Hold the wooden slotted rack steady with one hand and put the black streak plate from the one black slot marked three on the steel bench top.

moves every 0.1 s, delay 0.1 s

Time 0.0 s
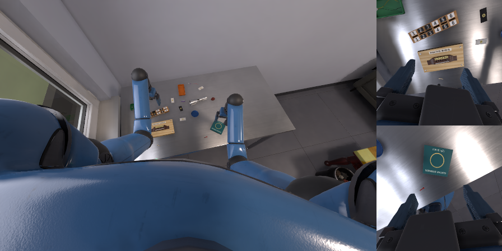C565 R563692347500600500599500485094e561647268 L443676371500600500599500485094e450642296

hold
L501500500
L502500500 B500500502
L504500500500501500500 B501500504
L506499501 B502501506
L508500501500502500500 B502501507
L510500502500502500500 B502501509
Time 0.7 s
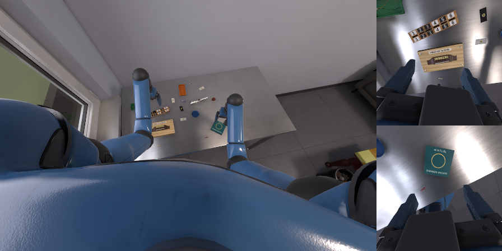C565 R563692347500600500599500485094e561647268 L444676372500600500599500484094e450642296

L511500501500502500500 B503501511
L513499501500503500500 B503501513
L515500501500503500500 B503501514
L517500501500503500500 B504502515
L518500501500503500500 B505502517
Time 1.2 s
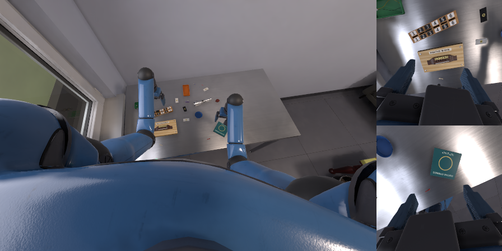C565 R563692347500600500599500485094e561647268 L451676372500600500598500479094e453642296

L519500501500503500500 B505502518
L520500501500504499500 B504502519
L521499501500504499500 B505502520
R500499499 L522499500500504500500 B505502522
L523499499500505500500 B506502523
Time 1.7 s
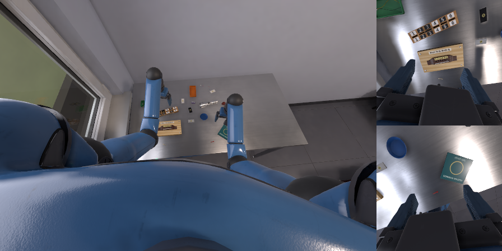C565 R563692347500600500599500485094e561647268 L462676373500600500596500473094e456642297

L524500499500505500500 B506502523
L525500499500505500500 B506502523
L525500499500505500500 B505502523
L525500498500504499500 B506502524
L525499497500504499500 B506503524
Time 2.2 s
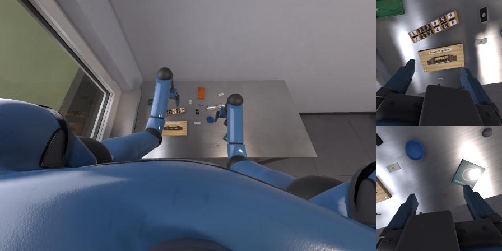C565 R563692347500600500599500485094e561647268 L475676373499600500593500464094e461641297

L525499497500505500500 B506503524
L524500497500505500500 B506502524
L523500496500505500500 B506502523
L524500496500505500500 B505502523
L524499496500504500500 B505502522
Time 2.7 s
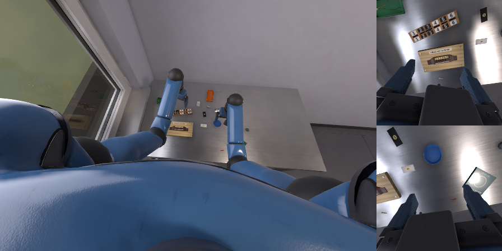C565 R563692347500600500599500485094e561647268 L489676371500600500590500456094e466640298

L522499495500504499500 B505502522
L521500495500504499500 B505502520
L519500495500504500500 B505502520
L518499495500504500500 B505502518
L517500495500503500500 B505502517
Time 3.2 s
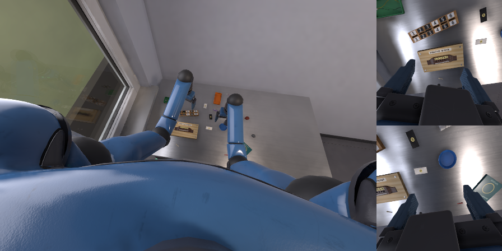C565 R563692347500600500599500485094e561647268 L501676369500600500586500449094e471639298

L516500495500503500500 B504501516
L515499495500503500500 B503501515
L513499496500502500500 B503501513
L511499496500502500500 B503502511
L509500497500502499500 B502501509
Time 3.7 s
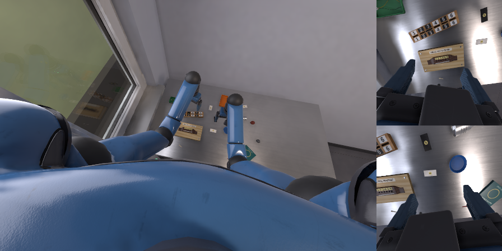C565 R563692347500600500599500485094e561647268 L509676367500600500583500444094e475638298

L507500497500502499500 B502501508
L506500497 B502500506
B501500504
L502499499
L501499499
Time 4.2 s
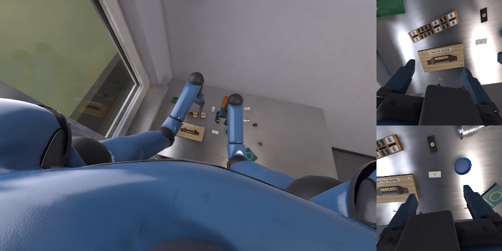C565 R563692347500600500599500485094e561647268 L513676365500600500581500442094e476638298

hold
L500500500
hold
hold
R499499502501498500500
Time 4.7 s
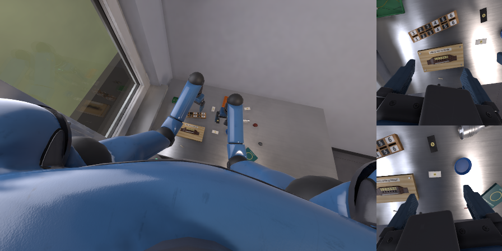C565 R563692347500600500599500485094e561647268 L514676365500600500582500442094e476638298

R498498503501495501474 L500499500501499500460
R496497506502491502500 L499499501503498499460
R494496510504488503500 L499499501504497499460
R492496512504485504500 L499499502504496498460
R492495513505483504500 L499499502505495498471
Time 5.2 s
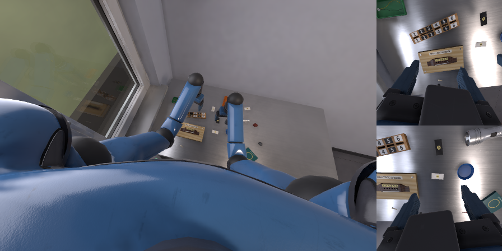C565 R561691350497600504600503498078e561647269 L513676366501600503583501444071e475639297

R492495514505483504500 L498499503507494498500
R492494513505483504500 L498499503507494497500
R491494513505483504500 L498498504508494497500
R491495513505482504500 L498498503508493497500
R491495513505482504500 L499498503508493497500
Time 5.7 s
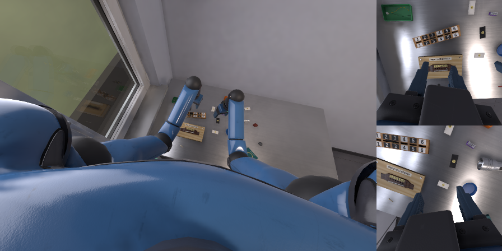C565 R557688357487599510595509530068e561645273 L512675368505599516589503454042e473642292

R492494513505483504500 L498499504508493498500
R492495513505483504500 L498499504508493498500
R492494513505483504500 L498498503507494497500
R491494512505483504500 L498498503507494497500
R491494513505483504500 L498498503508493497500
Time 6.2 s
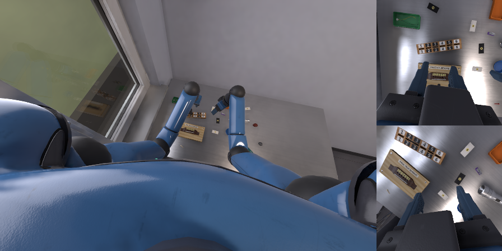C565 R552686364476596512578512561068e562643278 L511675370507595531594504466042e470645286

R491495513505482504500 L498498503508493497500
R491495512505482504500 L498498503508494498500
R491494512505483504500 L498498504508493498500
R492494512505483504500 L497498504508493497500
R492494512505483504500 L497497503508494497500
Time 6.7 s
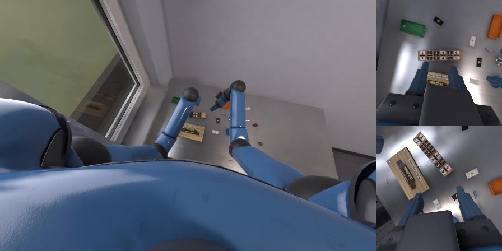C565 R547683371465593511553510584068e563639286 L510674372506589546598504480042e468647280

R491494512505483504500 L498498503508494497500
R491494512505483504500 L498498503507494497500
R492494511505483504500 L498498502506495498500
R493495510505484504500 L498498502505496499500
R493495509504486504500 L499499501504496499500
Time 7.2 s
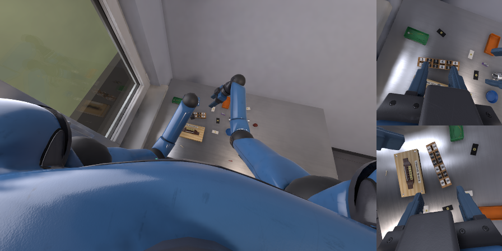C565 R542680378455589506521504598068e564633295 L509672373504581558600501491042e465649275

R495496507503490502500 L499499501
R498498504502494501500 L500499500501499499500
R499499501
hold
hold
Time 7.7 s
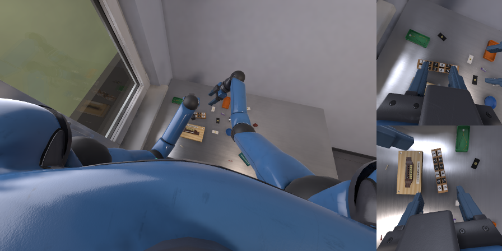C565 R540678381450587502505500600068e564629300 L509672374503579561600500495042e465649274

L500500500
R500500500
R500503500e500503500 L499503500e500503500
R500508500e500508500 L499508500e500509499
R500514500e500515500 L500514500e500515500
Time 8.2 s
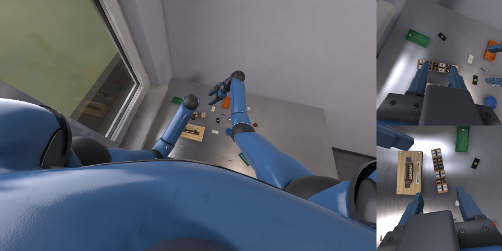C565 R540678381450587502505500600068e564629300 L508672374503579561600500495042e465648274

R500519500e500519500 L500519500e500519500
R500523500e500521500 L500523500e500521499
R500526500e500521500 L500526500e499521498
R500523500e500520500 L500523500e499521499
R500520499e500520500 L500520499e500520499
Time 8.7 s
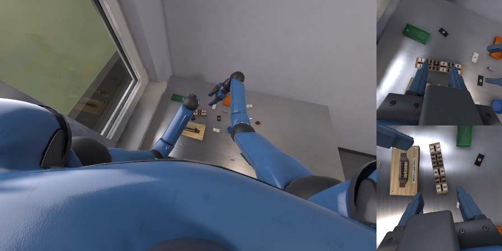C565 R540680381450587502505500600068e564628300 L508674374503579561600500495042e464648273

R500519500e500520500 L500519499e500520500
R500520499e500520500 L500520500e500520500
R500519500e500520500 L500519500e500520500
R500519500e500520500 L500519500e500520500
R500520500e500520500 L500520500e500520500
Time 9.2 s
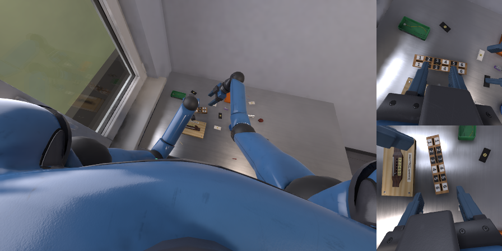C565 R540680381450587502505500600068e564628300 L508674374503579561600500495042e464648273

R500519500e500520500 L500519500e500520500
R500519500e500520500 L500519500e500520500
R500519500e500520500 L500519500e500520500
R500519499e500520500 L500519500e500520500
R500519499e500520500 L500519500e500520500
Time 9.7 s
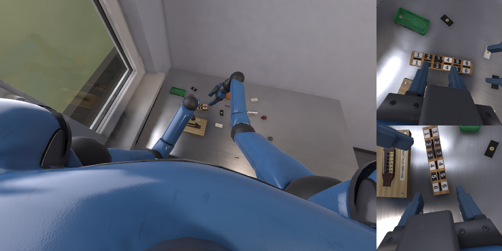C565 R540680381450587502505500600068e564628300 L508674374503579561600500495042e464648274

R500520500e500520500 L500519499e500520500
R500518500e500520500 L500518499e500520500
R500514500e500520500 L500514500e501520501
R500508500e500514500 L500508500e501514501
hold
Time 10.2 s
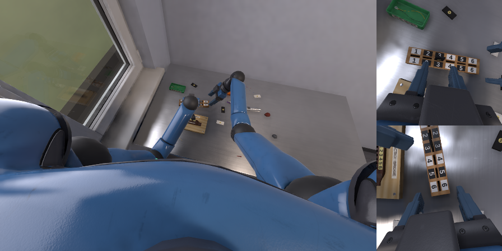C565 R540679381450587502505500600068e564628300 L508672374503579561600500495042e465648274

hold
hold
hold
L500501500
R499502500 L500502501
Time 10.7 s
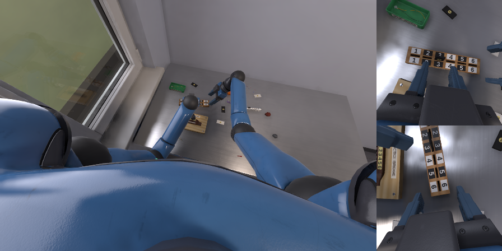C565 R540678381450587502505500600068e564629300 L508672374503579561600500495042e465649274

R498505500 L500504502
R497509500 L500508503
R496515500 L501514506
R494519500 L501518508501500500500
R493518500500499500500 L500518508
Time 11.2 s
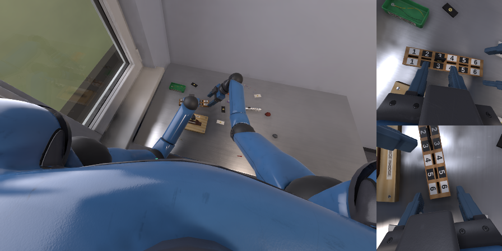C565 R538683381450587502505500600068e563629300 L509677376503579561600500495042e465649275

R494514500 L500516507
R495509500 L501511506
R496506500500500500470 L500508505
R498503500 L500505504
L500504503
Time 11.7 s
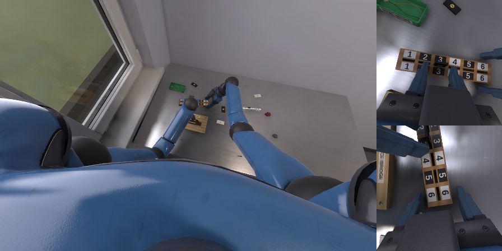C565 R536689381450587502504500600068e562628301 L509684380503579562600500495042e465648276

hold
hold
L500500499500500500475
hold
hold
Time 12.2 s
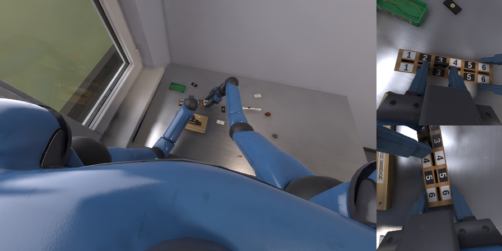C565 R536690381450587502504500600047e562628301 L509685380503579562600500495042e465648276

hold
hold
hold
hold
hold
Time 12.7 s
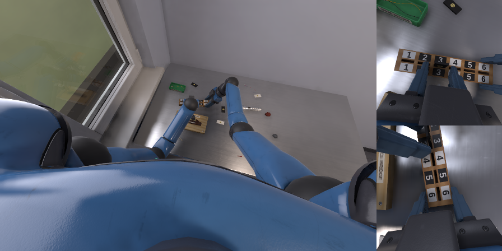C565 R536690381450587502504500600047e562628301 L509685380503579562600500495042e465648276

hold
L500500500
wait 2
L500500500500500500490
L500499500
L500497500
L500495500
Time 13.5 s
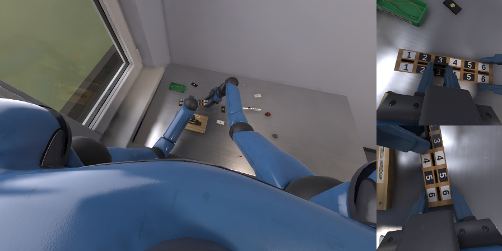C565 R536690381450587502504500600047e562628301 L509685380503579562600500495024e466648276

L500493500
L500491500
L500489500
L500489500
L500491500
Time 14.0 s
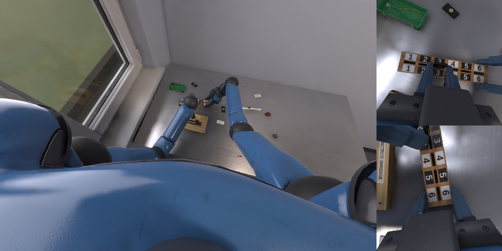C565 R536690381450587502504500600047e562628301 L509680380503579562600500495025e466648277

L500494500
hold
hold
L502499497499499499500
L504497493497497498500
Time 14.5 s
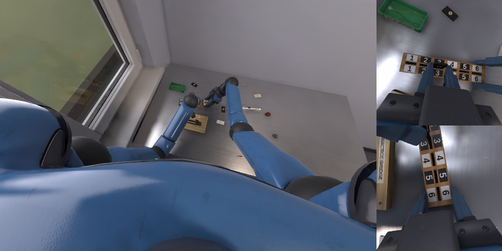C565 R536690381450587502504500600047e562628301 L509678380503579562600500495024e466648277

L506495487494495496500
L508494482491493493500
L510493477490491491500
L512492475489490490500
L512492474488490490500
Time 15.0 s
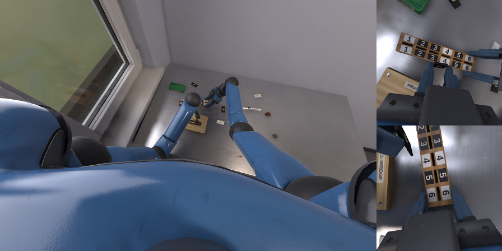C565 R536690381450587502504500600047e562628301 L513675371506586551599488509024e467648277

L512492475488489490500
L512493475488489491500
L512494475487490491500
L512495475487490490500
L512497475488489490500
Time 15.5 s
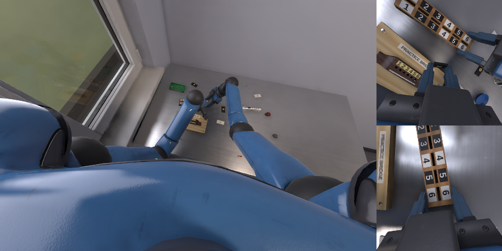C565 R536690381450587502504500600047e562628301 L520671357514594532591475533024e469647278

L511498475488490490500
L511499475488490490500
L511500475488489490500
L511502475488490490500
L511503476488490490500
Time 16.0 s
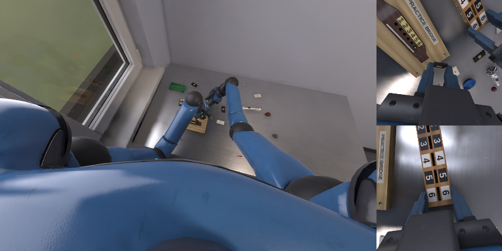C565 R536690381450587502504500600047e562628301 L527671343528595515576469556024e468648276

L511503476488490490500
L511504476488490490500
L511505476488489490500
L511506476488489490500
L511507475489490490500
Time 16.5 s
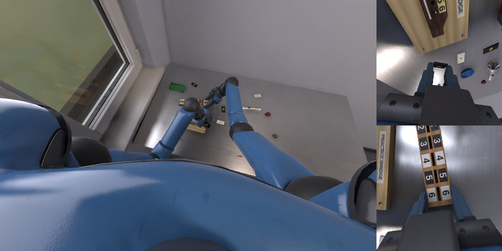C565 R536690381450587502504500600047e562628301 L533673330544590502557471577024e463650270

L511507476489490490500
L510507476488490490500
L510507476488490490500
L510508476488489490500
L510508476488489490500
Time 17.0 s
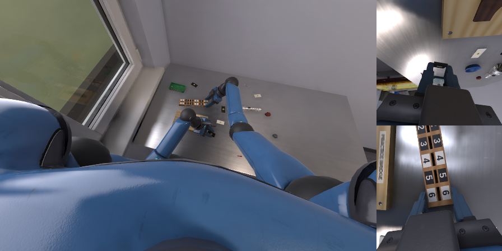C565 R536690381450587502504500600047e562628301 L539677317561579493535481592024e457651261

L510509476489490490500
L509511478489490490500
L508513480490491491500
L506515485492493493500
L504516490494494495500
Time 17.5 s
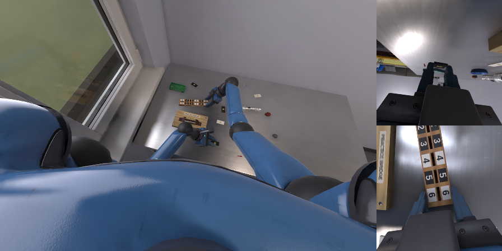C565 R536690381450587502504500600047e562628301 L544683305575566491515496599024e448651251

L502513495497496496500
L500510497499499498500
L500507499
L500505500500500500500
hold
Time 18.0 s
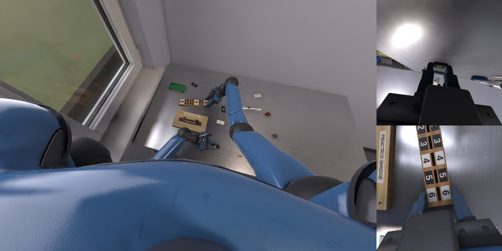C565 R536690381450587502504500600047e562628301 L545689303578562492511500599024e446651248

hold
R500500500500500500520 L500500500500500500518
hold
hold
hold
hold
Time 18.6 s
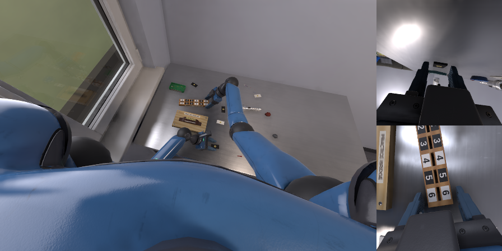C565 R536690381450587502504500600067e562628301 L545690303579561492511500599042e446651248

hold
hold
R501495500 L499496499
R503490499 L497491500
R506483499 L494482501
R509475499 L491474501
